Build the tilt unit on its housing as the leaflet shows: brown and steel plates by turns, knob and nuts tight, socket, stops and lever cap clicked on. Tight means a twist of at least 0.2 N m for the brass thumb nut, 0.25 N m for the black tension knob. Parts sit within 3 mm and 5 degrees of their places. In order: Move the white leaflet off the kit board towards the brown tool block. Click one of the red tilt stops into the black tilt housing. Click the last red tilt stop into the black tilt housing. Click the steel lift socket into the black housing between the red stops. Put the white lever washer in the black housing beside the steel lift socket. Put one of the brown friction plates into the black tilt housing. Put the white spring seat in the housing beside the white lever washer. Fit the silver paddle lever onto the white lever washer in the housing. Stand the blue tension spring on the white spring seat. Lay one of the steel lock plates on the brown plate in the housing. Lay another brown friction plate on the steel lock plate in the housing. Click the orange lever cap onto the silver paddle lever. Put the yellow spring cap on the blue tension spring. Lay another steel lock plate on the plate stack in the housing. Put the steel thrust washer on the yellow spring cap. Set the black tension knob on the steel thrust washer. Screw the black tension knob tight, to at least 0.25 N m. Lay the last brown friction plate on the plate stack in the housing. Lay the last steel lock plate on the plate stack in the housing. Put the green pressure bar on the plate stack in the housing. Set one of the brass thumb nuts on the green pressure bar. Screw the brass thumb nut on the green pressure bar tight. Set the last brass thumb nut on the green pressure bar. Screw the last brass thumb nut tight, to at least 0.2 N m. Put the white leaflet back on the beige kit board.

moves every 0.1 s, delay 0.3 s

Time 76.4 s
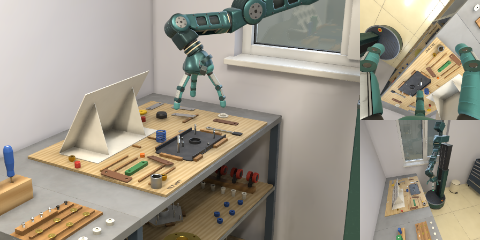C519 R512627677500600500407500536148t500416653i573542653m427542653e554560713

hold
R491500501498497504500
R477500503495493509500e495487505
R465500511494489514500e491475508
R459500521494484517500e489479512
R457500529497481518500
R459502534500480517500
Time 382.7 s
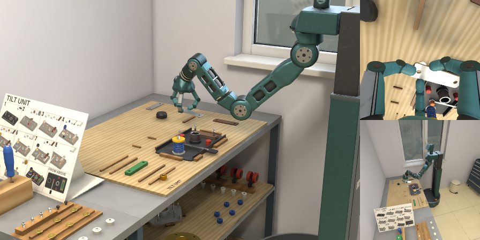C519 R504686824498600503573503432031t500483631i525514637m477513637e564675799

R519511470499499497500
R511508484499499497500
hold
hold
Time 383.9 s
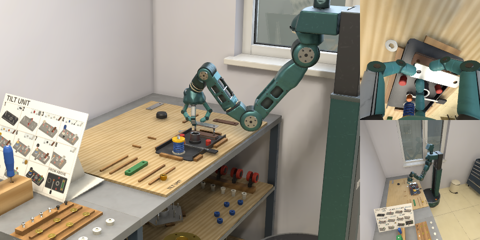C519 R515694809506600498578494438031t500483631i525514637m477513637e572682792

hold
hold
hold
R500507500
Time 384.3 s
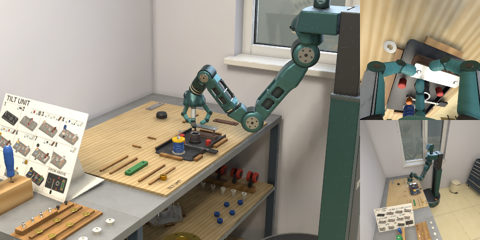C519 R515696809506600498578494438031t500483631i525514637m477513637e573683792

R500515500
R501517500501500501500
R501514500502500503500
R500507500
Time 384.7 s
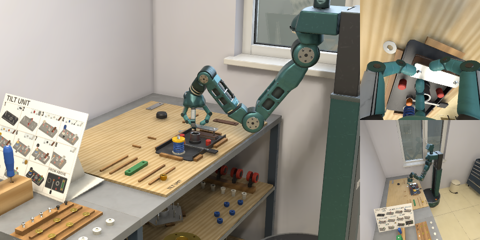C519 R515699809506600498578494438031t500483631i525514637m477513637e574684792

hold
R500500500
hold
Rm514492491
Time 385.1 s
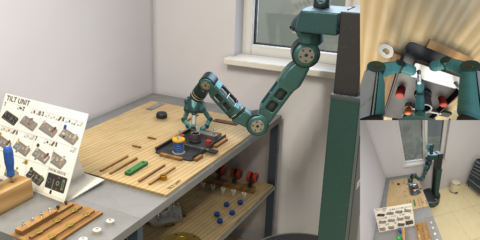C519 R515702809503600500578497438031t500483631i525514637m477513637e578686791

Rt500497502i489494494m511494494
Rt500491504i496498498m503498498
Rt500488504i501501499m498501499
Rt500489504i502501500m497502500
Rt500492503i502501500m496502500
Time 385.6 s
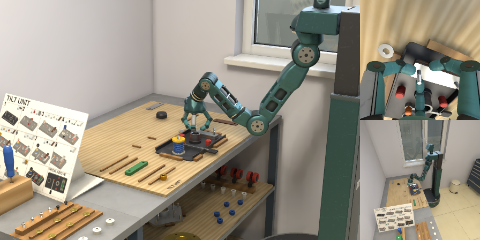C519 R515702809503600500578497438033t500480633i525514637m477513637e578686791

Rt500498501m498501500
hold
hold
hold
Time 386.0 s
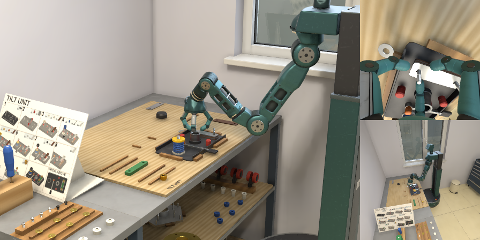C519 R515702809503600500578497438044t500470636i526515636m474515636e578686791

R500486500
R500472500
R499464500
R500467500
R500479500
R500492500
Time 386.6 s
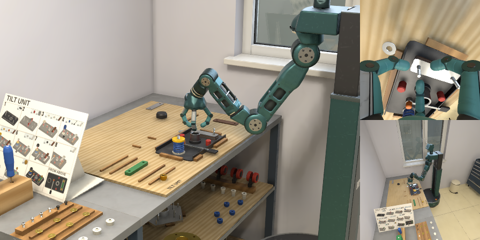C519 R515695809503600500578498438044t500470637i526515636m474515636e572682792

hold
hold
Rt500501500
Rt500510505i498499505m502499505
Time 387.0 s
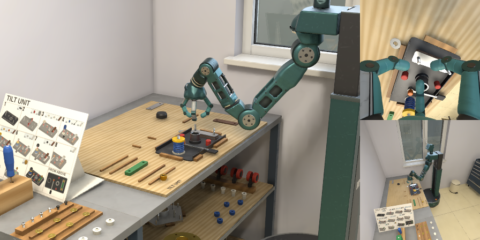C519 R515687809503600500578497438044t500470637i526515636m474515636e569680792

Rt500528510i495497516m505497516
Rt500544506i491495522m508495522
Rt500552493i492495518m506497518
Rt500537488i492495508m509495508
Rt500519490
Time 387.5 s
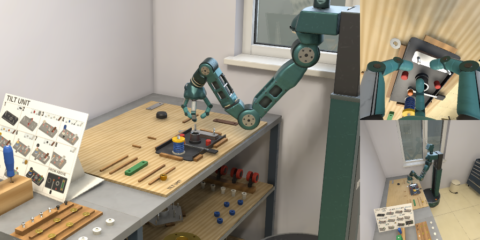C519 R515687809503600500578497438029t500489646i525515649m475515649e569680792

Rt500504497i495497499m504498500
Rt500495504i495497496m503498496
Rt500488508i494497485m505497485
Rt500477513i497498467m503498466
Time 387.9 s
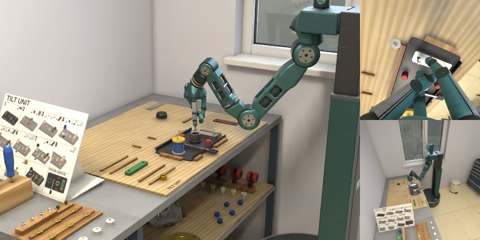C519 R515687809503600500578497438032t500533637i517510662m483510662e569680792

Rt500473513i506503459m498501458
Rt500480508i509505469m493504469
Rt500481509m496502481
Rt500492502i503502496m496502497
